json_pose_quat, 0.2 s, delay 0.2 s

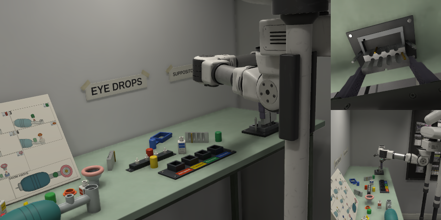R 589 -460 76, -3 1 -100, 0 -100 -1, 89. Base. Camera -300 870 485, 73 -64 -23, -67 -74 -8
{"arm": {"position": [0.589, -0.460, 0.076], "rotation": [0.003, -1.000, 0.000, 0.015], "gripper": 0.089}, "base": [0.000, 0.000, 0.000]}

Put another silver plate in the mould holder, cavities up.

{"arm": {"position": [0.589, -0.460, 0.066], "gripper": 0.078}}
